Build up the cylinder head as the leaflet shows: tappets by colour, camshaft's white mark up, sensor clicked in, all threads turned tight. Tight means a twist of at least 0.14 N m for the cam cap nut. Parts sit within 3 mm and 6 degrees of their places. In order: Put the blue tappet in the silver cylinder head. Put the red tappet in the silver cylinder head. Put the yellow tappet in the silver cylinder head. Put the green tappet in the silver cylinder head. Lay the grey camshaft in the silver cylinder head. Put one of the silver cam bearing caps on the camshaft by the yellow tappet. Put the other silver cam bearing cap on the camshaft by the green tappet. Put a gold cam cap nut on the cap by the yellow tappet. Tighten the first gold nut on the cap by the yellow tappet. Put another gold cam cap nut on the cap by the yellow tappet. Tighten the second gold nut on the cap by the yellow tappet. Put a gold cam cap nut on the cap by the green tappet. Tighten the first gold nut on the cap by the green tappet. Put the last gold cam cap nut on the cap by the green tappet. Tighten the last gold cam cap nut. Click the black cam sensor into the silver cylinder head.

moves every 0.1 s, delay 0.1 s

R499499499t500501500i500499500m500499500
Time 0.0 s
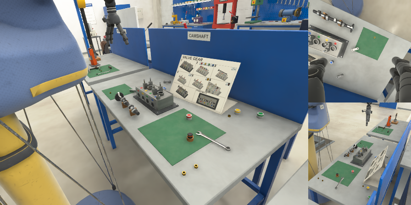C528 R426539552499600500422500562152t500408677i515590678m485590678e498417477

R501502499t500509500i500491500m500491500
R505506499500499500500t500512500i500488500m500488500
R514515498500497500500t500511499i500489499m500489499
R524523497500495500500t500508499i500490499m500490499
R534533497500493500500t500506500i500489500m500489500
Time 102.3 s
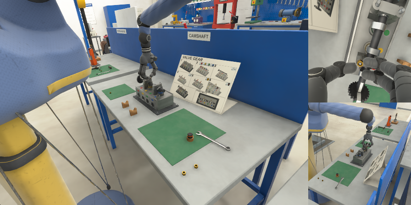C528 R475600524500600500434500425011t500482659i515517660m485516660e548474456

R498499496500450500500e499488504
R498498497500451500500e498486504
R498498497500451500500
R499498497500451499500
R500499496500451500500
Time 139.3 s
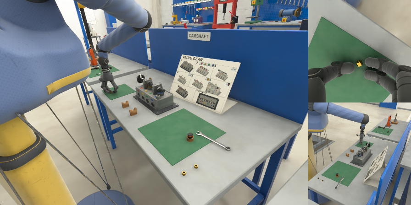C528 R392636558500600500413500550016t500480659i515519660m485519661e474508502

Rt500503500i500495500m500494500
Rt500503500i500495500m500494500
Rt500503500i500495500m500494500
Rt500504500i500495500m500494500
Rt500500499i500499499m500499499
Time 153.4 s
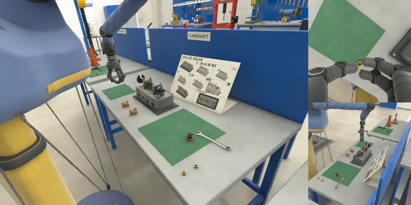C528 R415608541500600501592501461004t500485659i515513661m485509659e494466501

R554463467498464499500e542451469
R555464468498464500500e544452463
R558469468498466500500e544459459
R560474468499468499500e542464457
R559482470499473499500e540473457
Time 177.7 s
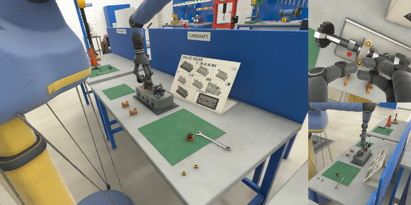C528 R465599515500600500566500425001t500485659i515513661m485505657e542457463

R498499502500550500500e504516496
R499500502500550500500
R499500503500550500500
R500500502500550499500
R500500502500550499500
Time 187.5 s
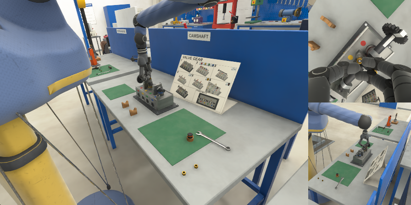C528 R470600516500600500534500594000t500489660i515513661m485501656e550486451

R494498500t500492500i500505500
Ri500503501
Rt500499500i500501500
R500499499500497500500t500501500i500499500
R500499501500480500500
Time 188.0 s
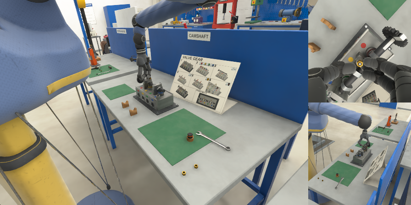C528 R468600516500600500534500594014t500480659i515518660m485516660e549486452

R499499503500462500500e500493502
R498499503500452500500
R498499503500451500500
R498498503500451499500e498489505
R497498502500451499500
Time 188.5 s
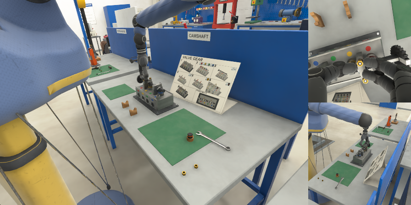C528 R469600517500600500470500595012t500481659i515517660m485517660e549483453

R496499501500449500500
R496499501499450500500e498492504
R496499501499450500500e497488506
R496498501500459500500
R497499500500478500500
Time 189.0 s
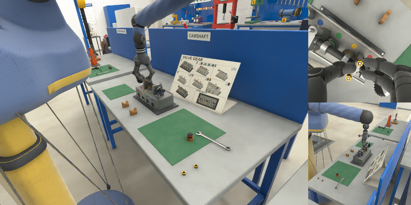C528 R467600518500600500406500535012t500482659i515517660m485517660e547477457

R498498500
hold
hold
R498499500500498500500
R497499500500497500500t500504500i500496500m500496500
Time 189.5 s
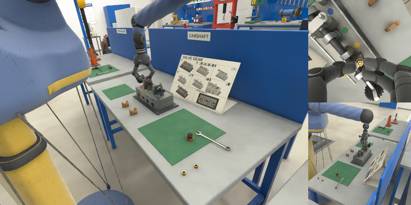C528 R467600518500600500401500516012t500482659i515517660m485517660e547476457

R497499500500498499500t500505500i500495500m500495500
Rt500505500i500495500m500495500
Rt500499500i500495500m500495500
Ri500500499m500495500
R499499499t500501499i500499499m500500499
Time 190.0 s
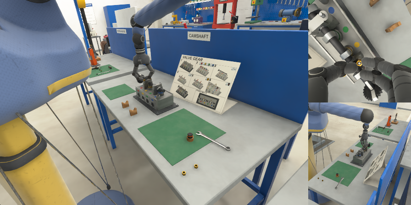C528 R466600518500600500401500513005t500483659i515512660m485509660e546475458

Rt500509495i500493496m500496497
Rt500517490i500487493m500490493
Rt500521485i500482489m500486491
R498499500500505500500t500518488i500484491m500492496
R498499500500510500500i500482490
R498499500501512500500t500519487i500480489m500496499
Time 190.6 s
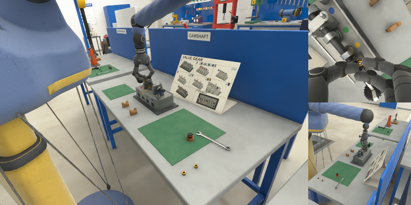C528 R467600518500600500401500516000t500486659i515514661m485500654e546476458

R498499499501513500500t500521485i500479488m500495497e500494500
R498499499500513500500e499484503
R498499500500513500500
R498499500500513500500
R498500500500513500500
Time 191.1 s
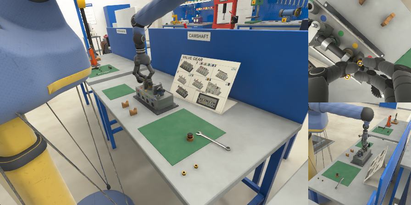C528 R467600518500600500407500537000t500486660i515514661m485499654e546472458

R498500500500513500500e501501499
R498499500500514500500
R498499500500514500500
R498500500500514500500
R498500499500513500500
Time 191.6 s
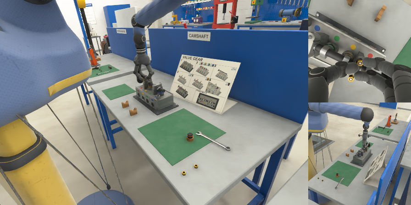C528 R468600518500600500419500559000t500486660i515514661m485499654e547473457

R497499499500513500500
R497500499500514499500
R497500499500513499500
R497500500500509500500
hold
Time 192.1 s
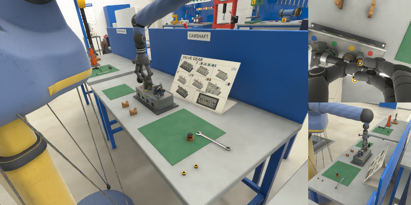C528 R468600518500600500432500573000t500486660i515515662m485499654e547475457

hold
Rt500516489i500483491m500497498
Rt500506496i500494497m500499499
Rt500499500i500501500m500501500
Rt500498500i500502500m500502500
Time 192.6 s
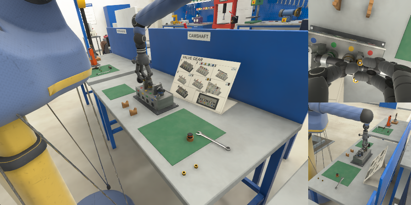C528 R468600518500600500434500575000t500486660i515514662m485499654e547475457

R497499499t500497500i500504500m500503500
Rt500496500i500505500m500505500
R498499499t500496499i500503499m500512503
Rt500499499i500500499m500512504
Rm500510504
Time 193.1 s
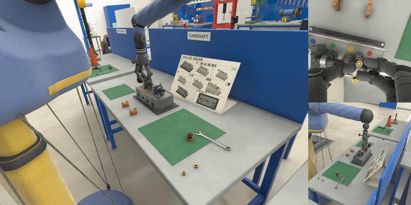C528 R468600518500600500435500576010t500481659i515519661m485508656e547475457

Ri500498499m500506503
R499499500500499500500
R498499500500491500500
R498499501500484500500
R498498501500487499500e499495502
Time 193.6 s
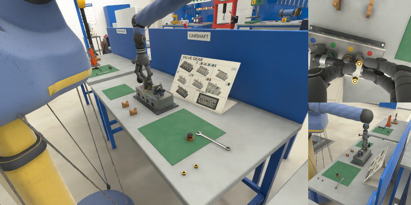C528 R468600518500600500431500572012t500481659i515517660m485516660e547475457

hold
hold
R499500499500500500500
hold
hold
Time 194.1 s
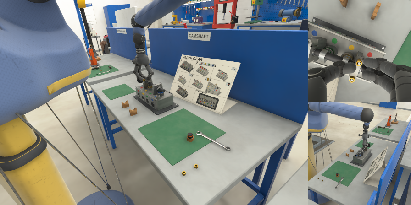C528 R468600518500600500423500564012t500481659i515517660m485516660e546474458

R498498499500498500500
R498498498500497500500t500505500i500496500m500496501
Rt500506500i500495500
Rt500505500i500495500m500495500
Rt500499500i500495500m500494500
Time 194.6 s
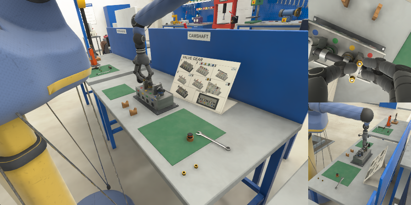C528 R468600518500600500421500562007t500484659i515514660m485514660e547474457

Rt500499499i500499500m500495500
Rt500504497i500496498m500498499
Rt500513492i500491494m500493494
R499499500t500520487i500485490m500488491
Rt500521486i500482489m500488492
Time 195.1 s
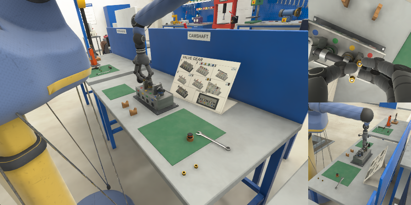C528 R468600518500600500421500562001t500485659i515513661m485505657e547474457

R498499501500505500500t500521485i500480488m500492496
R498499501500510500500t500521486i500478488
R498499501501512500500t500522485m500494497
R498499501501513500500
R499500501500513500500i500478487
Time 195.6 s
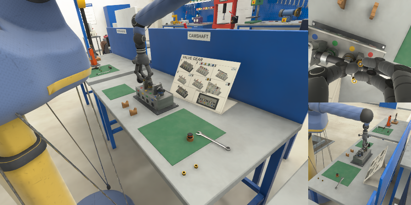C528 R468599517500600500430500571000t500487660i515514662m485499655e547475456

R499500501500513500500
R499500502500513499500e500502500
R499500502500513499500
R499500502500513500500
R500500502501513500500e501494499
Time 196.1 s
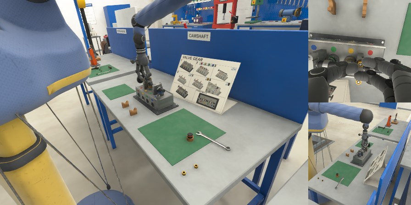C528 R468600517500600500446500584000t500487659i515513661m485499655e547476456

R500500502501514500500e498483504
R500500502500513499500
R500499502500513500500
R501500502500513500500
R501500502501513500500
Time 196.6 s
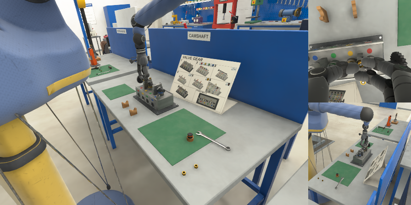C528 R468600516500600500467500594000t500488659i515512661m485499655e547472457

R501500503501512499500
R501500503500508499500
R502499503500504500500
hold
hold
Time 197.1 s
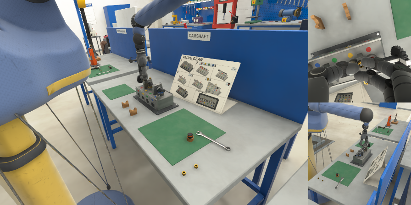C528 R467600516499600500482500598000t500488659i515512661m485499655e547474456

Ri500481488
Rt500515489i500486491m500500499
Rt500503496i500497496m500510503
Rt500495500i500504499m500517505
R502499503t500494500i500505499
Rt500494500i500506500
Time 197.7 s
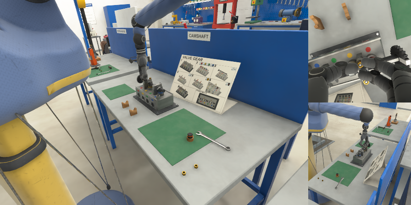C528 R468600517500600500482500598004t500485658i515514660m485511658e547474456

Rt500497500i500503500m500504501
Ri500501500
R498498499500497499500t500501500
R498499501500480499500t500501500i500499500e498495503
R498499503500461500500
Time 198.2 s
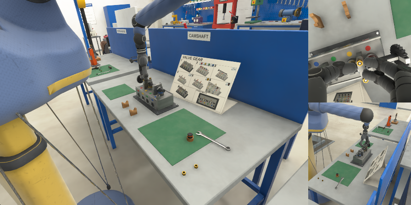C528 R468600517500600500471500596013t500482659i515517660m485517660e547473457

R497499503500452500500
R497499501500454500500e496488506
R498498501500470500500
hold
hold
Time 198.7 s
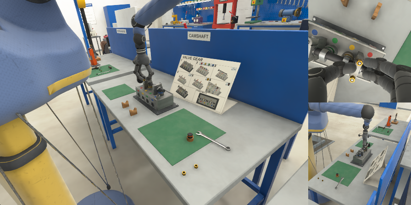C528 R468600518500600500421500561012t500482659i515517660m485517660e545468459

hold
R498499499500502500500
R497499499500503500500t500504500i500496500m500496500
Rt500505500i500495500m500495500
R498499500500501499500i500495500
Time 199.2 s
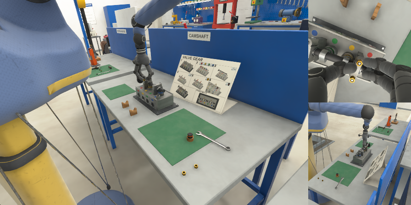C528 R468600518500600500423500564008t500483659i515515660m485515660e546468459

Rt500499499i500495500m500495500
R498499500t500499499i500500499m500495500
Ri500500499m500495500
Rt500505498i500496498m500499499
Rt500512493i500490495m500494495
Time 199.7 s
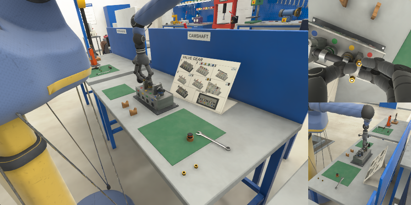C528 R467600518500600500423500564004t500483659i515512660m485508660e545468460

R499498499500501500500t500516491i500487493m500492494
R499499500500506500500i500486492
R498499500500510500500t500517489i500483491m500494497
R498499500500512500500t500519488i500481490m500495498
R498499499500513500500t500520485i500479488m500495497
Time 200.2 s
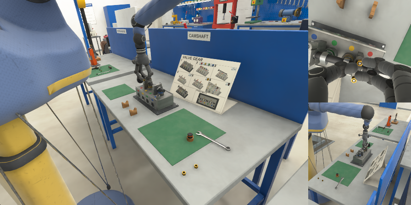C528 R468600518500600500429500571000t500485659i515514661m485500654e546469459

R498499499500514500500
R498500499500513500500t500520485i500478487
R498500500500509500500t500522485i500476486m500494497
hold
hold
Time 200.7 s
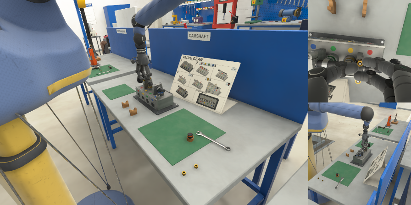C528 R468600517500600500444500583000t500486659i515514662m485498654e546471458

hold
Rt500517489i500481490m500496497
Rt500506497i500493497m500499499
Rt500499500i500501500m500501500
R498500501t500498500i500503500m500502500
Rt500497500i500505500m500503500
Rt500496499i500505500m500505500
Rt500494499i500504499m500514503
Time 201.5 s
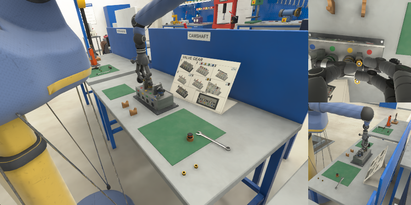C528 R468600518500600500444500583003t500483660i515517662m485501655e546471458

Rt500497499i500501499m500514504
Rt500500499m500511504
Rt500501500m500506503
R499498500t500501500i500499499
R499493500m500502501
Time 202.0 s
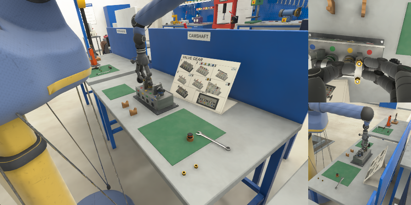C528 R468600518500600500444500583015t500480658i515519661m485516660e546471458

R499489500500499500500e501490499
R501489501500494500500e502490499
R504491504500488499500
R509495507500480500500
R513497510500473500500
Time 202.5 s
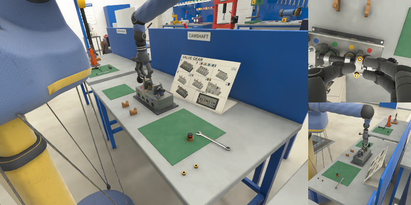C528 R469596519500600500434500575015t500480659i515518660m485517660e546467458

R515499511500470500500e501493498
R514499511500470500500e499492500
R510501508500477500500e500494500
R506503504500485499500
R503506502501492499500
